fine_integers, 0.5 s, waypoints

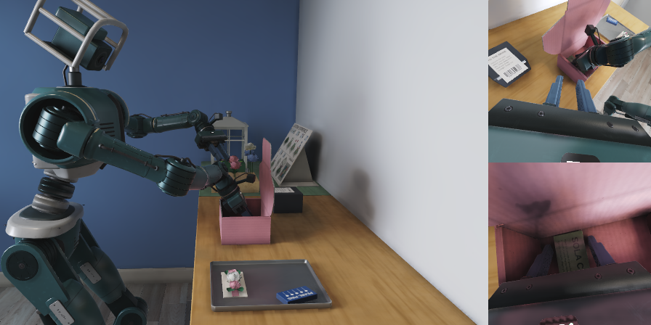R 562 66 21, 58 1 -81, 1 -100 0, 66. L 466 243 209, 45 -65 -62, -82 -57 1, 26. Base. Camera 424 -1322 473, 7 98 -18, 100 -7 1
56236,6598,2080,-29872,-83,-9587,6585,46559,24347,20899,22268,-11565,10776,2585,0,0,0

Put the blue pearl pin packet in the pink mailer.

56033,6267,10550,-29810,-219,-9715,6585,46561,24346,20904,22268,-11566,10777,2585,-2,21,0
